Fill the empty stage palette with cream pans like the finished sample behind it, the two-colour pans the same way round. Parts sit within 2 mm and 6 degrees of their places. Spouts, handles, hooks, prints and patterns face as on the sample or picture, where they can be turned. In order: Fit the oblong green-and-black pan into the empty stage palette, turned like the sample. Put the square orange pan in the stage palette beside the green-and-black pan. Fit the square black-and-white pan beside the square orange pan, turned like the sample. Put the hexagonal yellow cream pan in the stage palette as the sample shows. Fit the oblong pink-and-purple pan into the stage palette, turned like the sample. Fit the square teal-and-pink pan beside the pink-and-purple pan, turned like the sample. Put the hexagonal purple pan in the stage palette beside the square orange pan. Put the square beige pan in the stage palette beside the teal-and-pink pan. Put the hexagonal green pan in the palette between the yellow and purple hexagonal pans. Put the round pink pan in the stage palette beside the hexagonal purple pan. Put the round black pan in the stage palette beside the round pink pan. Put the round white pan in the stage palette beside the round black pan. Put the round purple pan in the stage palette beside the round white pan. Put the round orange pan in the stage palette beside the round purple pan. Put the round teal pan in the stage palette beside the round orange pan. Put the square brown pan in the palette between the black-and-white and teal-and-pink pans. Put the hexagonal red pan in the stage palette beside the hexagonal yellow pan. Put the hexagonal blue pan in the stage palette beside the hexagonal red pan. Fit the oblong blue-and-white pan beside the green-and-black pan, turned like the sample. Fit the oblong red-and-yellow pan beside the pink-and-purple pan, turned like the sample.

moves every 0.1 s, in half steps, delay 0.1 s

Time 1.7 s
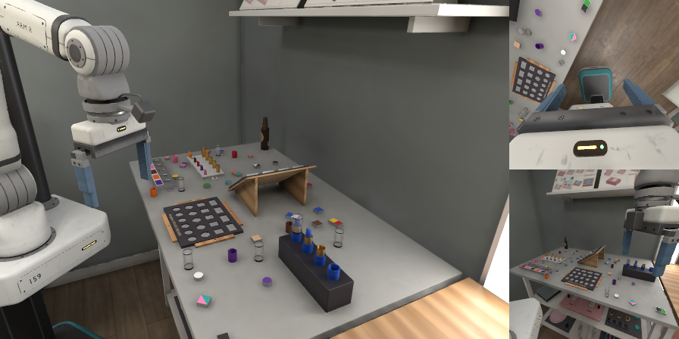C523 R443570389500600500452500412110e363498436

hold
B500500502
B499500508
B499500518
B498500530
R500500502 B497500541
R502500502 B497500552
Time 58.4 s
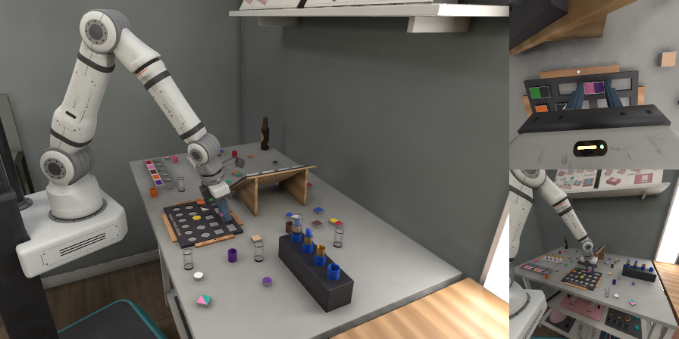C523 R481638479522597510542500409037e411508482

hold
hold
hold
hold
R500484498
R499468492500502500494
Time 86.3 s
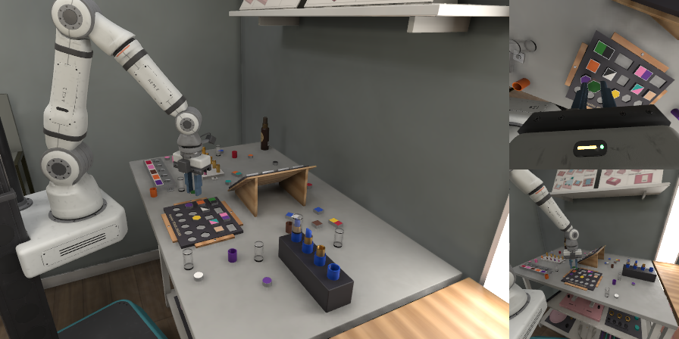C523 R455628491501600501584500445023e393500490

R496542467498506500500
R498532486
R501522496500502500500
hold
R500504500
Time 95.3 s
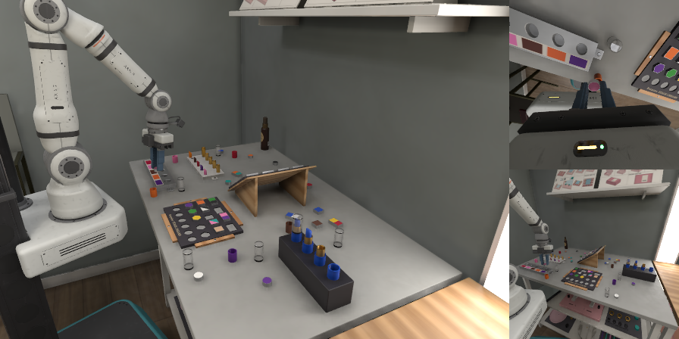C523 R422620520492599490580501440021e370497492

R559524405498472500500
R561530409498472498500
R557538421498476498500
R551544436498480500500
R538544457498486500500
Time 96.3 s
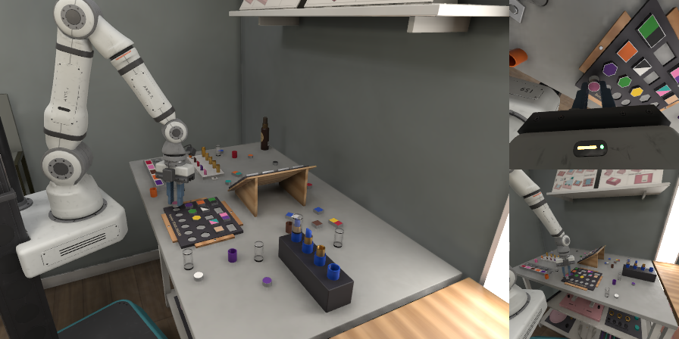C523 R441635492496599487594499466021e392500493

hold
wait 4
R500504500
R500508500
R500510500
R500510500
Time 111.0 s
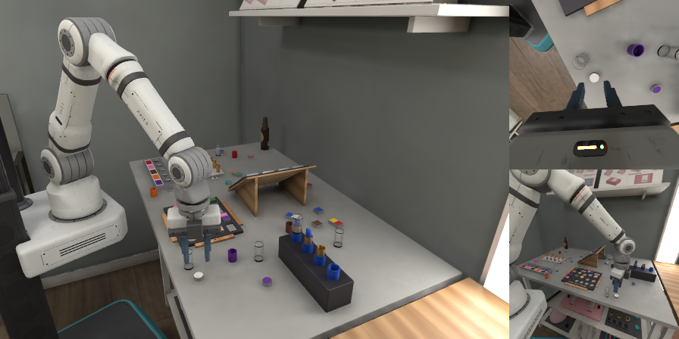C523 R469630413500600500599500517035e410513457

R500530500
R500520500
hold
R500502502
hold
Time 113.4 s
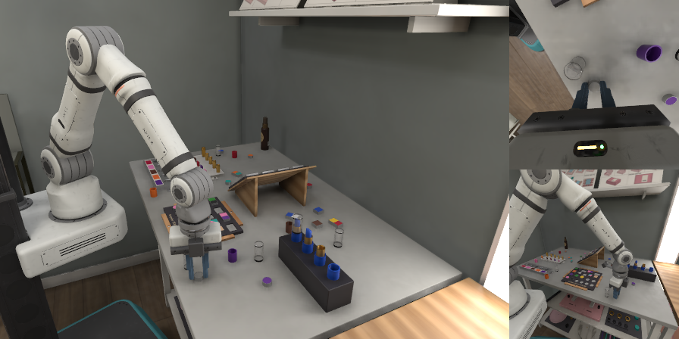C523 R469639414500600500599500517021e414516454

R500450500
R500440502
R497438508
R493440519
R486452541
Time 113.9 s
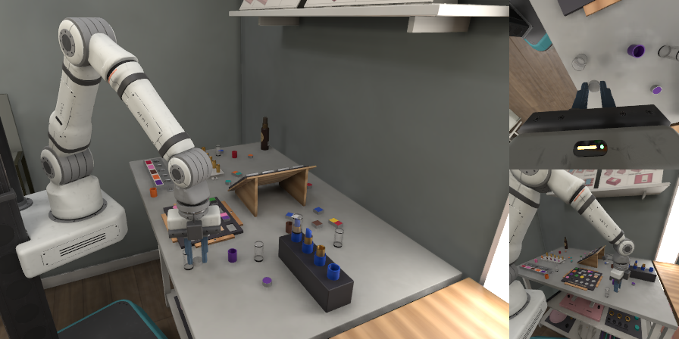C523 R469625415501600499599499517021e407510460

R480464560
R473478581
R467488594
R466498602
R466504602
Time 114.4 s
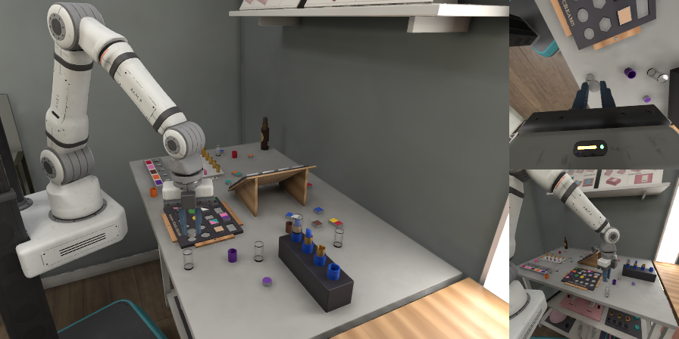C523 R462619434501600499599499517021e397503473

R464514602
R464520602
R466526602
R467530598
R470538587
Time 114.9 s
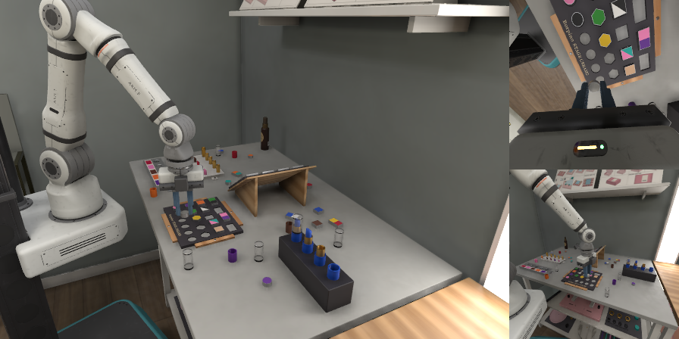C523 R453624462501600499599500517021e389500483

R476542571
R485542548
R490538529
R494530513
R499518506
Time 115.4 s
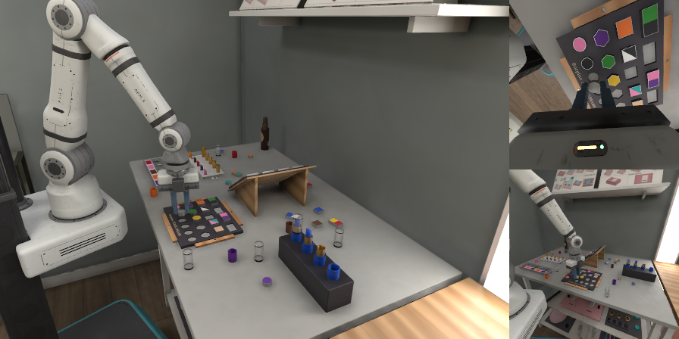C523 R448634476500600500599500517021e394501485

R500508500
R500504500
hold
hold
hold
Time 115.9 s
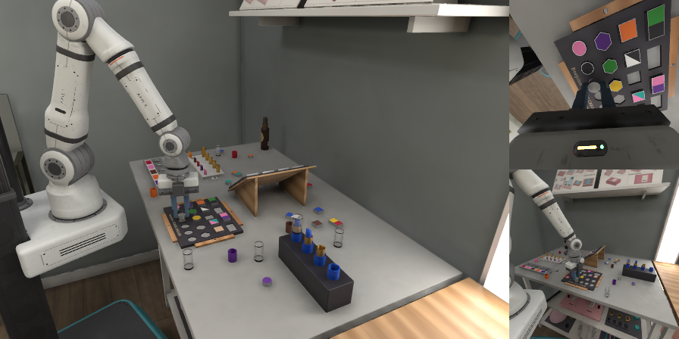C523 R448636476501600500599499517021e395501485

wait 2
R500502500
R500506500
R500510500
R498510500
R498510500
R500508500
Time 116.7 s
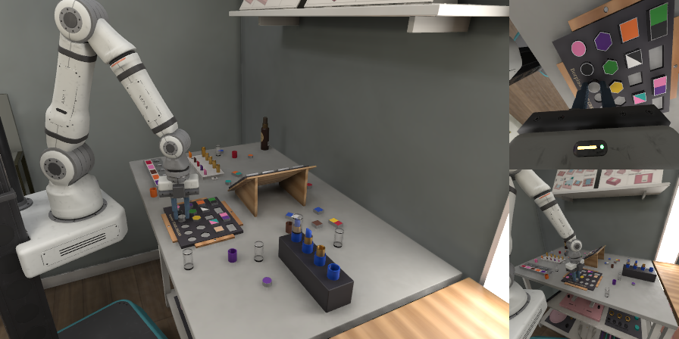C523 R448638476501600500599499517021e397502484

hold
hold
hold
R500502500500500500510
R500500500500500500506
hold
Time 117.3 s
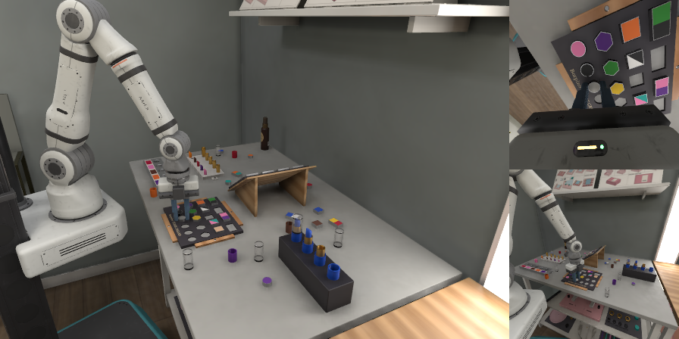C523 R448638476501600500599499517021e398502484

hold
hold
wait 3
R502486498
R505474495
R512464485500498500500
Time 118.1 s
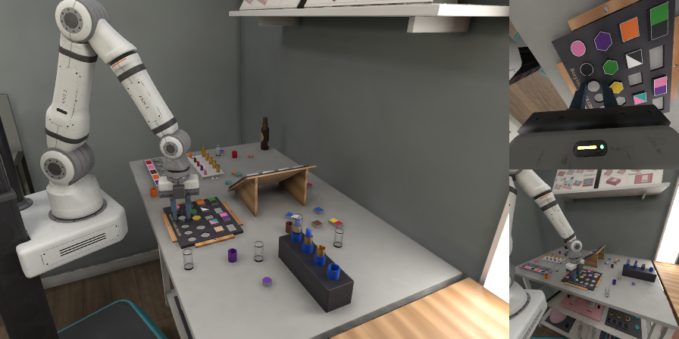C523 R449636476501600500599499517027e396501485

R524460473500496500508
R538458459500494500500
R550460446500494500500
R561468434500494500500
R571476423500492500500
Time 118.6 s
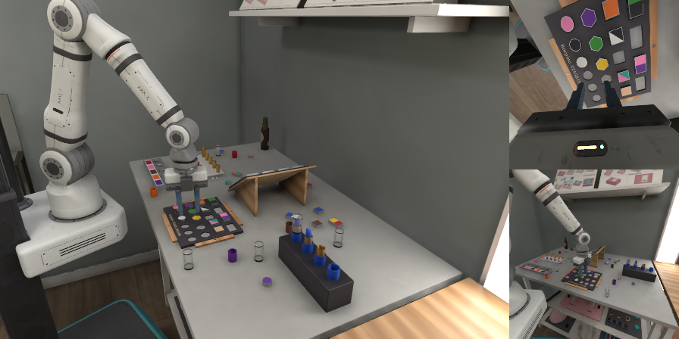C523 R459626464501600500598499522035e396501481

R576482417500490500500
R576486417498490500500
R576490417498490500500
R576496417498492500500
R576500417500492500500
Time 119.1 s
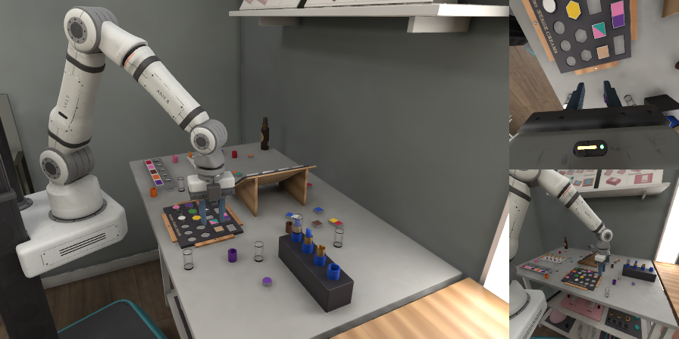C523 R479622442500600500595500530035e410509471

R575504419500490500500
R576508417500490498500
R576512417498492498500
R573518421498492500500
R568522428498492500500
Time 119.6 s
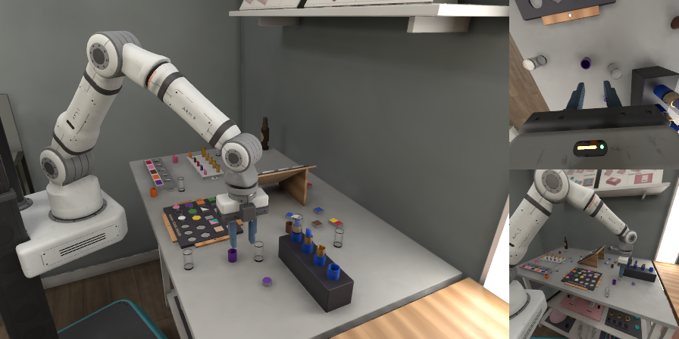C523 R499625420500600500593500538035e426523459

R557524439500492498500
R545526454500494498500
R529528468
R519530480498498500500
R507524491
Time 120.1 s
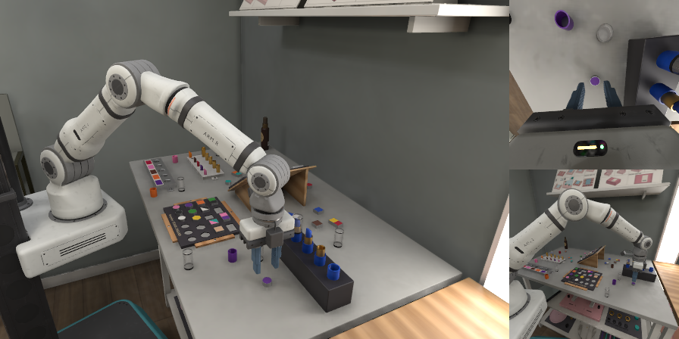C523 R509631409500600500591500542035e434534452

R502516498
R500508500
R500504500
hold
hold
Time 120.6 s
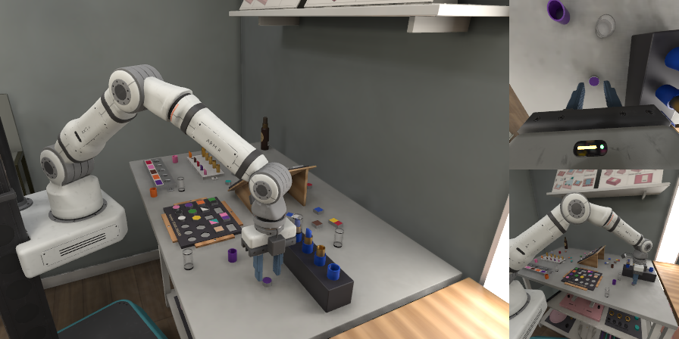C523 R509634409500600499591500542035e436537450

hold
R500508502
R497518504
R497524504
R500522502500500500483
R500516500
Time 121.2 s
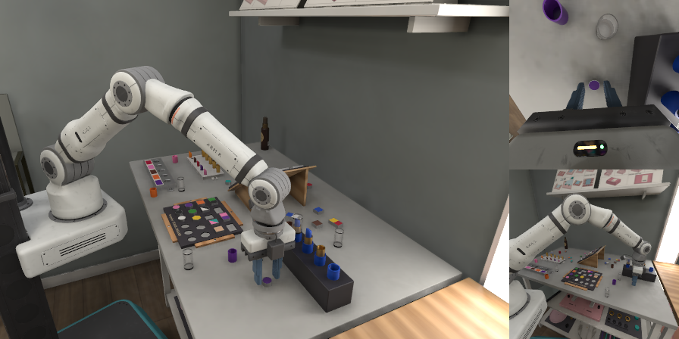C523 R509639409500600499591500542035e437538450

R500508500
hold
hold
hold
R498484502500500500496
R495466505
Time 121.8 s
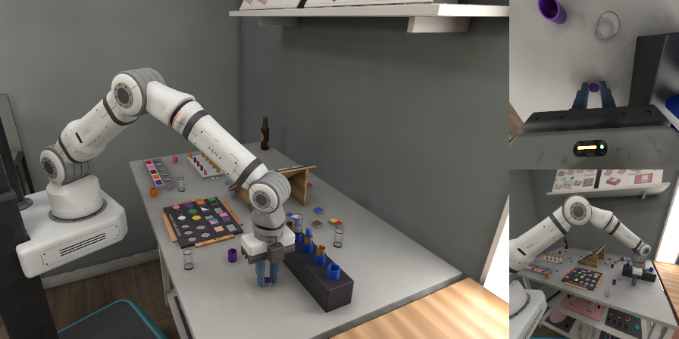C523 R509639409500600499591500542021e437538450

R484450516
R472442529
R455438546
R439440560
R430452571
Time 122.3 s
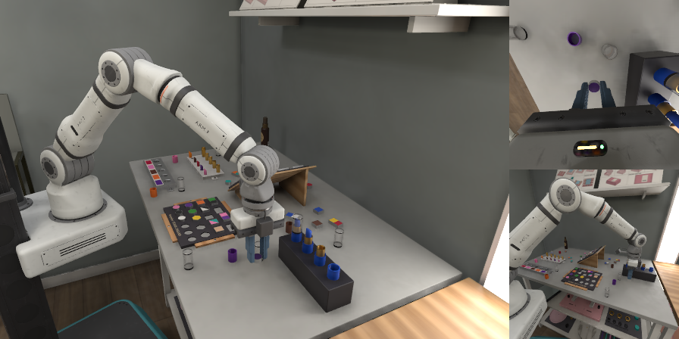C523 R502626417501600499591500542021e430528455

R427464575
R425478577
R423488576
R423498578
R425504577
